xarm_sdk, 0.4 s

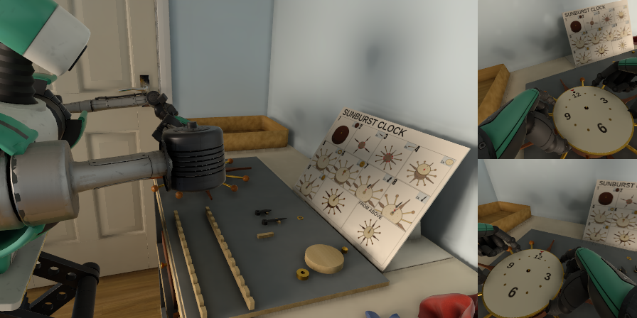R 471 269 82, 4 54 -84, 100 -1 4, 54, tips 13 0 124, 15 95 125, 6 43 73, -10 40 64, -21 40 58. L 466 396 84, 3 -45 -89, -100 0 -4, 51, tips 14 -2 125, 14 -93 125, 7 -44 66, -10 -41 59, -22 -41 53. Base. Camera 276 -666 457, 30 89 -34, 95 -31 3
right.set_servo_cartesian([471.1, 269.2, 81.5, 177.1, -32.6, 91.2])
right.set_gripper_position(477)
right.move_thumb(12.7, 0.4, 123.7)
right.move_index(14.7, 95.2, 125.2)
right.move_middle(5.9, 43.2, 72.7)
right.move_ring(-9.6, 40.3, 64.2)
right.move_little(-20.9, 39.8, 58.0)
left.set_servo_cartesian([466.1, 395.8, 84.0, -177.7, -26.5, -91.3])
left.set_gripper_position(455)
left.move_thumb(13.9, -1.9, 124.9)
left.move_index(13.6, -93.1, 125.4)
left.move_middle(6.7, -43.7, 66.2)
left.move_ring(-10.4, -41.3, 58.8)
left.move_little(-21.9, -40.9, 53.3)
base.move(0.0, 0.0, 0.0)

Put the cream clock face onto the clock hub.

right.set_servo_cartesian([473.7, 269.6, 78.0, 177.1, -32.4, 90.9])
right.set_gripper_position(453)
right.move_thumb(15.3, 3.5, 124.8)
right.move_index(14.7, 94.2, 125.6)
right.move_middle(6.0, 43.2, 72.1)
right.move_ring(-9.7, 40.1, 63.5)
right.move_little(-21.0, 39.8, 57.7)
left.set_servo_cartesian([465.3, 394.0, 80.9, -177.7, -26.5, -91.6])
left.set_gripper_position(461)
left.move_thumb(15.2, -0.3, 124.8)
left.move_index(14.6, -90.6, 125.6)
left.move_middle(6.7, -43.7, 69.5)
left.move_ring(-10.4, -41.3, 60.9)
left.move_little(-20.9, -39.9, 55.4)
base.move(0.1, -0.1, 0.0)
